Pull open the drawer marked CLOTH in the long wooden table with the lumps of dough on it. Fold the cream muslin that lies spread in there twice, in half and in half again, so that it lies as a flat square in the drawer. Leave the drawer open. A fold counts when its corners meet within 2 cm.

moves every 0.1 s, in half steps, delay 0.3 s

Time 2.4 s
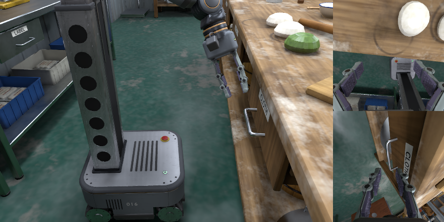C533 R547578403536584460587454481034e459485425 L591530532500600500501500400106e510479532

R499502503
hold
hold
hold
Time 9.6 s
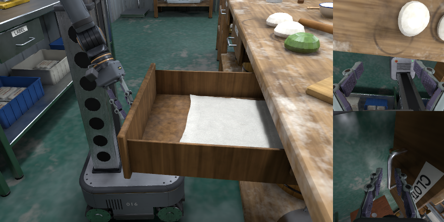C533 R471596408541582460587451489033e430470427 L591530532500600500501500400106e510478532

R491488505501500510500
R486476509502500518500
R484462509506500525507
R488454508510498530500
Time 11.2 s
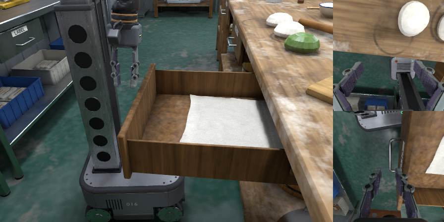C533 R474569405489599491598510482032e420458405 L591530532500600500501500400106e510478532

R531492492498544494500
R533494492498544494500
R537498492498544494500
R537500492499544496500
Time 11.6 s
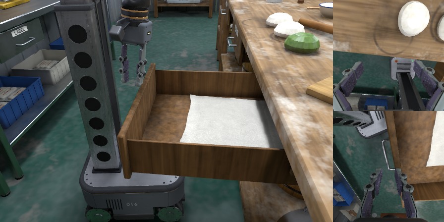C533 R479567404487599495591509458029e423459399 L591530532500600500501500400106e510478532

R537500492499542496500
R537498492498542494497
R537498492500542494500
R540498494500544494500
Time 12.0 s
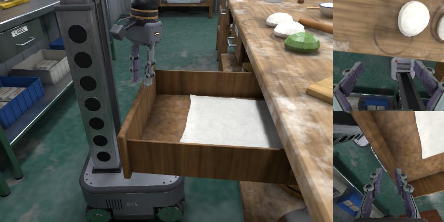C533 R486567402489599497574506433029e427461396 L591530532500600500501500400106e510478532

R539498492501544496500
R539498492499544496500
R537500492499542496500
R538500494498542494500
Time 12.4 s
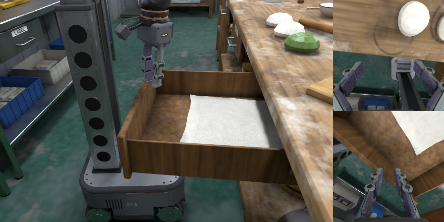C533 R494567400492600499554504416026e431463393 L591530532500600500501500400106e510478532

R538498494498542494500
R537498492498544494497
R537498492498544494500
R537500492500544494497
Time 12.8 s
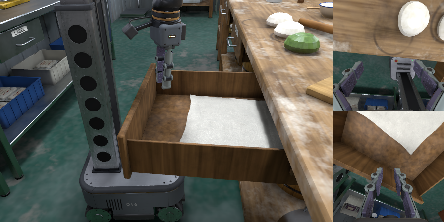C533 R500567399494600500533502406026e435466392 L591530532500600500501500400106e510478532

R538498494500542494500
R537498492498540494500
R530498495499534496500
R523498495499526496500
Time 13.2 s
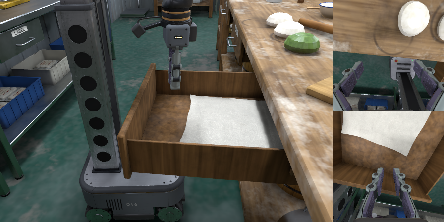C533 R507567398498600501506501400023e439468390 L591530532500600500501500400106e510478532

R512498498499516498500
hold
hold
hold
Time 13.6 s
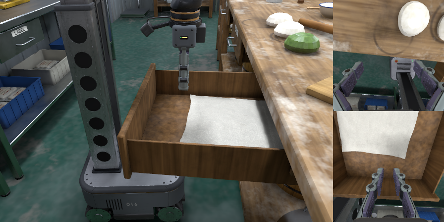C533 R512567396500600500488500401023e441469390 L591530532500600500501500400106e510478532

hold
R516512505500500500508
R537528511500502500524
R565548519500504500500
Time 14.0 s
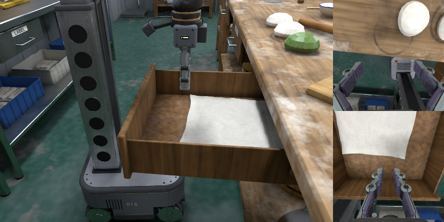C533 R512567396500600500488500401023e442469390 L591530532500600500501500400106e510478532

R581560524500506500540
R593568529499508498540
R596570530499508498540
R593568529499506498540
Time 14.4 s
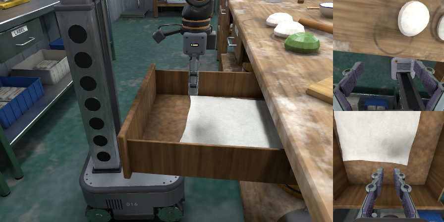C533 R521575399499600500486500401023e451478399 L591530532500600500501500400106e510478532

R586568527499506498540
R566566521499504498533
R542566514
R518560505
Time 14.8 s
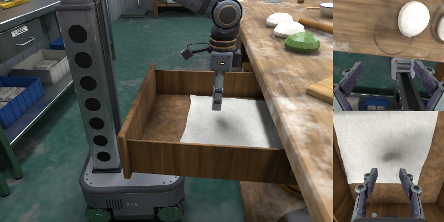C533 R538588404500600500481500402064e471485409 L591530532500600500501500400106e510479532

R505550503
R497530499
R497512499
hold
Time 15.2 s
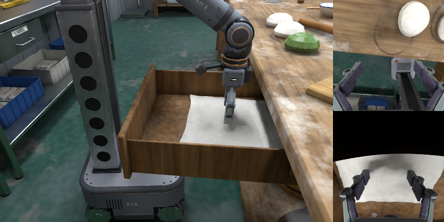C533 R544599405500600500480500402084e486486413 L591530532500600500501500400106e510479532

hold
hold
R498500501500502500500
R498504501
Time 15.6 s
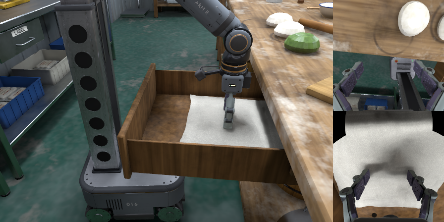C533 R544601405500600500480500402084e488485413 L591530532500600500501500400106e510479532

R498508501
R498510501
R498512501
R498498501
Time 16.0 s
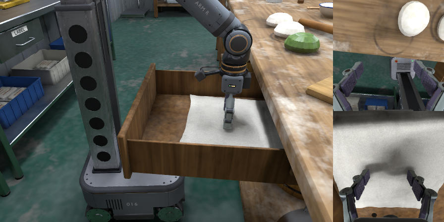C533 R544602405500600500480500402084e489485413 L591530532500600500501500400106e510479532

hold
hold
hold
hold
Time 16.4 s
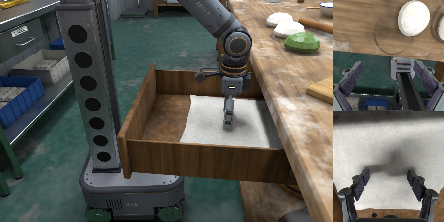C533 R544602405500600500480500402084e490485413 L591530533500600500501500400106e510479532

hold
hold
R497500499
R496502499
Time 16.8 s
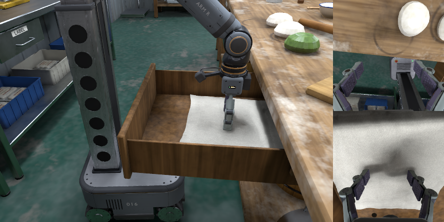C533 R544602405500600500480500402084e490485413 L591530532500600500501500400106e510479532

R488502495500498500500
R478500490500496500500
R468500485500494500500
R464500484
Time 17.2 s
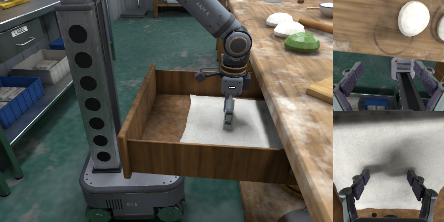C533 R544602405500600500480500402085e490485413 L591530533500600500501500400106e510479532

R463502482500496500500
R464502484500494500500
R464502484500494500500
R464500484500494500500
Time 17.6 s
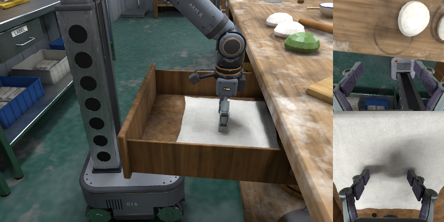C533 R539602403500600500483500402085e484486411 L591530532500600500501500400106e510479532

R463500482
R463500482500494500500
R473502488
R481500493
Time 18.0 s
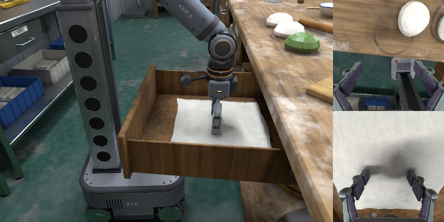C533 R533602400501600500486500401085e478486409 L591530533500600500501500400106e510479532

R491492499
R494482502500500500490
R499460511
R502442525499500498476
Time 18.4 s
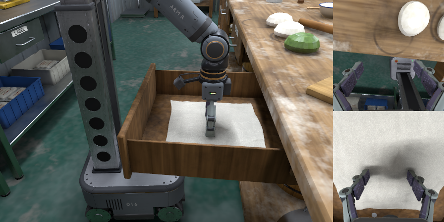C533 R529602398501600500488500401084e475485408 L591530532500600500501500400106e510479532

R506428551498500494500
R510424577499500490471
R515420592498500488500
R515420598500500487470
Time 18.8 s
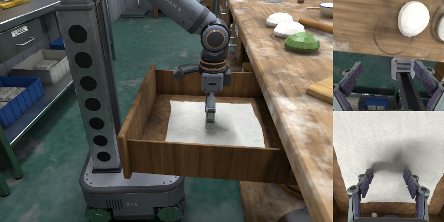C533 R530594402502600500488500401060e466485409 L591530532500600500501500400106e510479532

R516422596500500487500
R513426588501500489485
R510440572499500492500
R508456552500500494500
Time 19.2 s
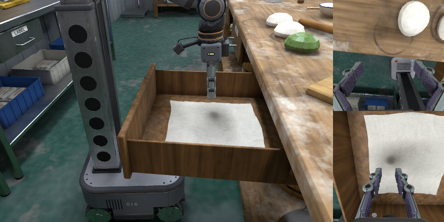C533 R533578420510599499488500401023e456484419 L591530533500600500501500400106e510478532

R503476530499500496500
R502488512
hold
hold
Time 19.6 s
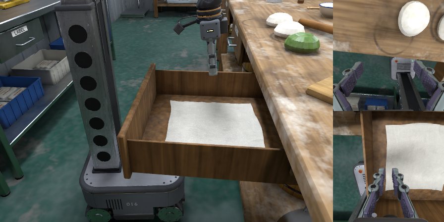C533 R535571429514599498488500401017e452482429 L591530533500600500501500400106e510478532

hold
R498502501 L498502501
R498514501e502516499 L498514501e502514499
R498532501e502534499 L498532501e502532499
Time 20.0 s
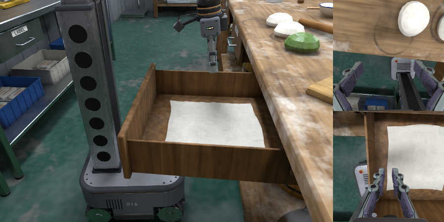C533 R535571429514599498488500401017e452482430 L591530532500600500501500400106e510479532

R498550501e502548499 L497550499e502548499
R498558501e504554499 L497558499e502552499
R500558500e504554499 L497556499e502552499
R500556500e504554499 L498554501e502552499
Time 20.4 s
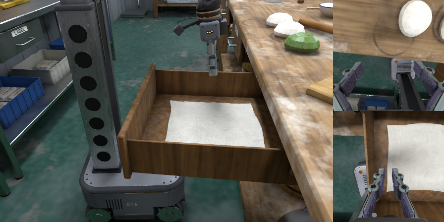C533 R535577429514599498488500401017e452487430 L591537533500600500501500400106e510483532

R500552500e502552499 L498552501e502550499
R497548499e500550500 L498548501e502550499
R497542499e497550499 L498542501e502548499
R497530499e496546501 L498530501e502546499
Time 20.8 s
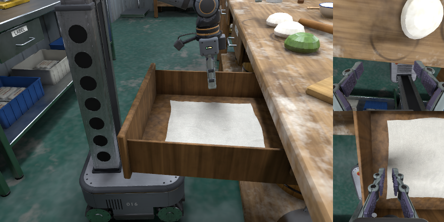C533 R535588429514599498488500401017e453497430 L591547533500600500501500400106e510492532

hold
hold
R498500501
hold
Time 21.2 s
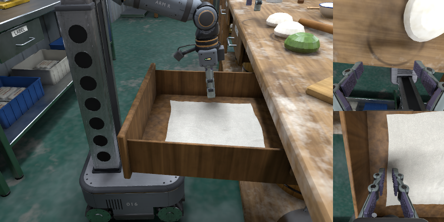C533 R535593429514599498488500401017e452504430 L591552533500600500501500400106e510501532

hold
hold
R497514499
R499530496502498499500
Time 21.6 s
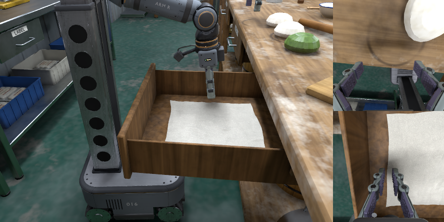C533 R535593429514599498488500401017e452504430 L591552533500600500501500400106e510500532

R498534494
R498528494
R499520498
R498518501 L497498499
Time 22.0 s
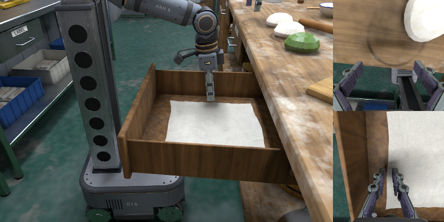C533 R535597429514599499489500401017e454505428 L591552533500600500501500400106e510500532

R498512501
hold
R498504501500500500483
hold
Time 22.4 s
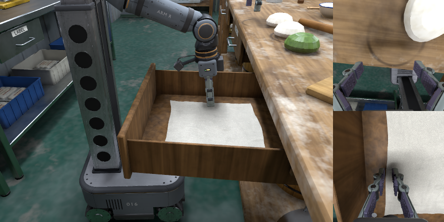C533 R535600428514599499489500401017e455505428 L591552533500600500501500400106e510500532

hold
hold
hold
hold
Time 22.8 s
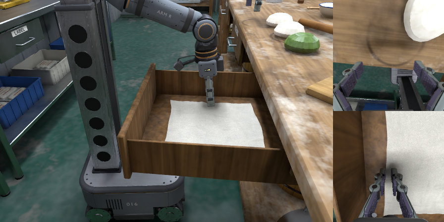C533 R535600428514599499489500401003e455505428 L591552532500600500501500400106e510500532

hold
hold
R497498497508500499500
R496496495516500499500
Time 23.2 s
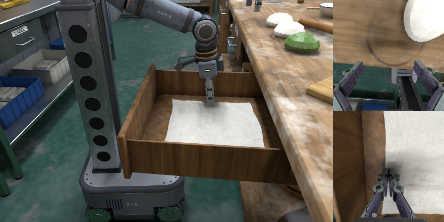C533 R535600428514599499489500401001e455505428 L591552533500600500501500400106e510500532

R496492493528498497500
R495488491537498497500
R496486489543498497500
R496486487545500496500
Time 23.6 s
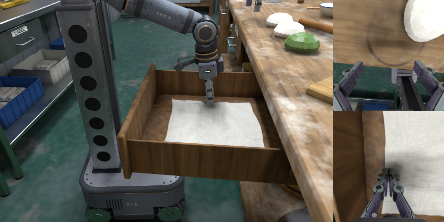C533 R535600428515599507489509401001e454505423 L591552533500600500501500400106e510501532

R498488486547500496500
R498490486547500496500
R497494484544500494500
R497496484544500494500
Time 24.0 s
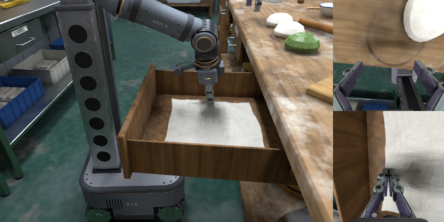C533 R534598426517592536490538408001e454504409 L591552532500600500501500400106e510501532

R496498480545500496500
R497498478545500496500
R498500475545500496500
R498500475542502495500
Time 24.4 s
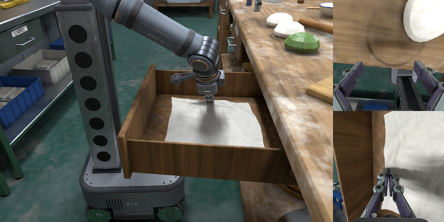C533 R533598423520578559492562422001e458502398 L591552532500600500501500400106e510500532

R500500473534502495500
R498498467522502497500
R494498456512500498500
R492498444
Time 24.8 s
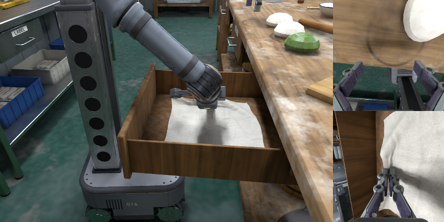C533 R533598418522562575493578437001e468503394 L591552532500600500501500400106e510501532

R491498438
R492496435
R493496437496500501500
R492496435492500501500
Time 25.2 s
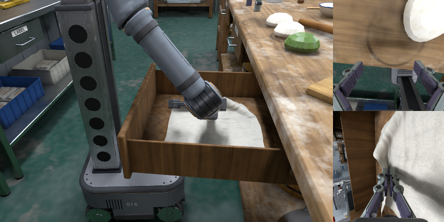C533 R532598409523558578494581442001e475502391 L591552532500600500501500400106e510501532

R492496429482500502500
R490496421470500503500
R490496415461500504500
R491494413457500503500
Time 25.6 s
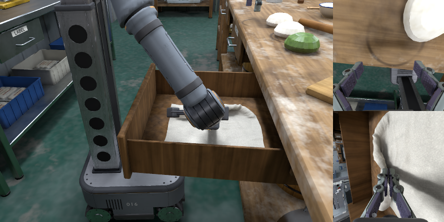C533 R531597397522561576493578438001e478499387 L591552532500600500501500400106e510501532

R490496409457500503500
R490498411457500503500
R492504423457500503500
R493508439459500503500
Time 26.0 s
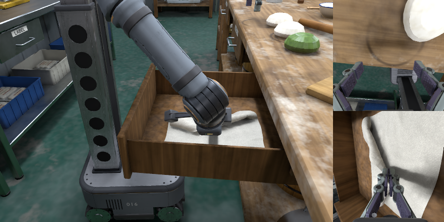C533 R529597379520581556491558419001e470494380 L591552532500600500501500400106e510501532

R495510458465500503500
R495506470475500502500
R497502484485500500500
hold
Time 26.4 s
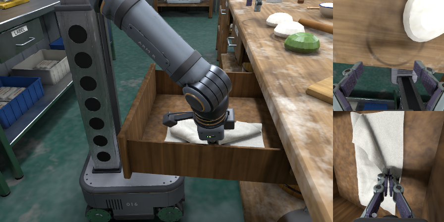C533 R528599369518592536490538408001e465491376 L591552532500600500501500400106e510500532

hold
hold
hold
hold
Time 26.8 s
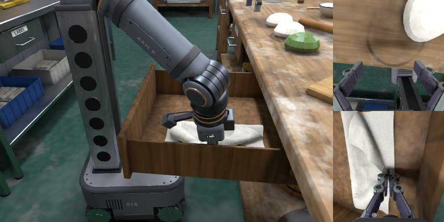C533 R528599367517593532490533406001e464491376 L591552532500600500501500400106e510500532

R499498504
hold
hold
hold
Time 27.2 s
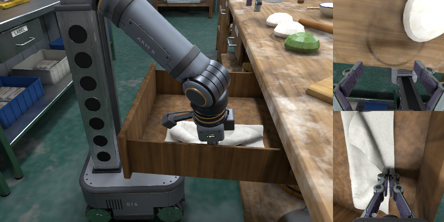C533 R528599367517593532490534406001e464491376 L591552532500600500501500400106e510500532

R499496503500500500517
hold
hold
R498498501
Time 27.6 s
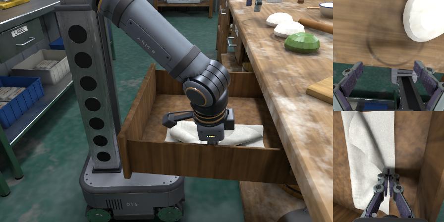C533 R528599368517593532490534406001e464491376 L591552532500600500501500400106e510501532

hold
hold
R497496499500500500492
R496478493
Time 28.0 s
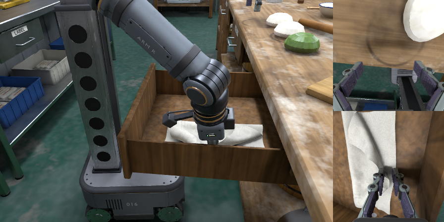C533 R528599368517593532490534406018e464491376 L591552532500600500501500400106e510500532

R491456490498502501500
R478440503495506504510
R463434522490512507511
R449440552485518513500
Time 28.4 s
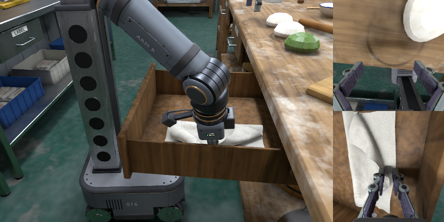C533 R527595366517594531489533406010e462488374 L591552532500600500501500400106e510501532

R443448571480524517508
R438454583478528517500
R437456585478528517500
R440458580478528517500
